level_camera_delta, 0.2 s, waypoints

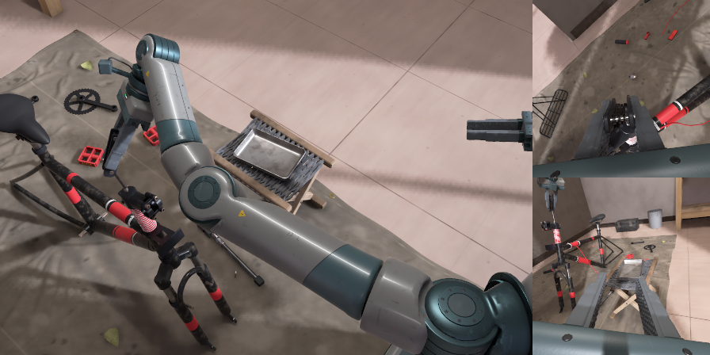R 534 1010 878, -94 26 24, 31 33 89, 45. L -334 906 698, -47 77 -42, -36 27 89, 28. Camera 1596, 1 81 58, 100 -1 0

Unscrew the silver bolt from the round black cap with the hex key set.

R500500500 L500495502500496500472
